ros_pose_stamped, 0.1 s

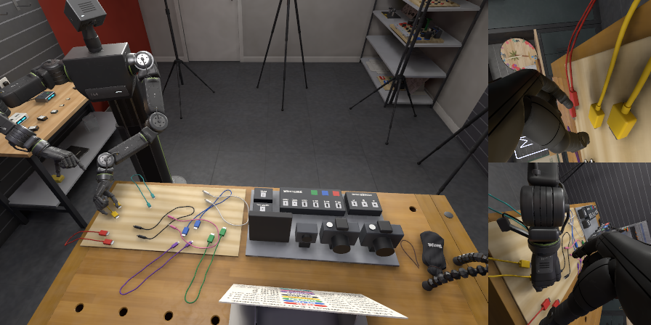R 586 -79 208, 37 12 -92, -6 99 10, 60, tips 13 -10 103, 13 89 104, 5 36 63, -8 34 56, -18 33 50. L 666 31 46, 58 50 -64, -66 75 0, 22, tips 13 -15 104, 13 -64 105, 5 -36 62, -8 -34 56, -18 -33 50. Base. Camera 1440 501 925, -73 9 -68, 16 99 -4
right_pose: {position: {x: 0.5855, y: -0.0790, z: 0.2077}, orientation: {x: -0.020, y: 0.980, z: 0.055, w: 0.189}}
right_gripper: {position: 0.0603}
right_thumb: {thumb_x: 0.0126, thumb_y: -0.0103, thumb_z: 0.1033}
right_index: {index_x: 0.0130, index_y: 0.0890, index_z: 0.1039}
right_middle: {middle_x: 0.0047, middle_y: 0.0362, middle_z: 0.0630}
right_ring: {ring_x: -0.0081, ring_y: 0.0337, ring_z: 0.0559}
right_little: {little_x: -0.0183, little_y: 0.0328, little_z: 0.0505}
left_pose: {position: {x: 0.6661, y: 0.0312, z: 0.0461}, orientation: {x: -0.319, y: 0.849, z: 0.146, w: 0.396}}
left_gripper: {position: 0.0225}
left_thumb: {thumb_x: 0.0128, thumb_y: -0.0151, thumb_z: 0.1045}
left_index: {index_x: 0.0127, index_y: -0.0641, index_z: 0.1051}
left_middle: {middle_x: 0.0051, middle_y: -0.0363, middle_z: 0.0625}
left_ring: {ring_x: -0.0081, ring_y: -0.0337, ring_z: 0.0559}
left_little: {little_x: -0.0182, little_y: -0.0326, little_z: 0.0505}
base: {forward: 0.0000, left: 0.0000, turn_left: 0.000}

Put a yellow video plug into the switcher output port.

right_pose: {position: {x: 0.5854, y: -0.0788, z: 0.2078}, orientation: {x: -0.020, y: 0.980, z: 0.055, w: 0.189}}
right_gripper: {position: 0.0600}
right_thumb: {thumb_x: 0.0125, thumb_y: -0.0100, thumb_z: 0.1031}
right_index: {index_x: 0.0127, index_y: 0.0889, index_z: 0.1033}
right_middle: {middle_x: 0.0047, middle_y: 0.0362, middle_z: 0.0629}
right_ring: {ring_x: -0.0080, ring_y: 0.0338, ring_z: 0.0564}
right_little: {little_x: -0.0181, little_y: 0.0328, little_z: 0.0509}
left_pose: {position: {x: 0.6672, y: 0.0305, z: 0.0231}, orientation: {x: -0.318, y: 0.850, z: 0.148, w: 0.393}}
left_gripper: {position: 0.0171}
left_thumb: {thumb_x: 0.0128, thumb_y: -0.0191, thumb_z: 0.1045}
left_index: {index_x: 0.0127, index_y: -0.0602, index_z: 0.1051}
left_middle: {middle_x: 0.0058, middle_y: -0.0364, middle_z: 0.0627}
left_ring: {ring_x: -0.0081, ring_y: -0.0340, ring_z: 0.0556}
left_little: {little_x: -0.0180, little_y: -0.0326, little_z: 0.0507}
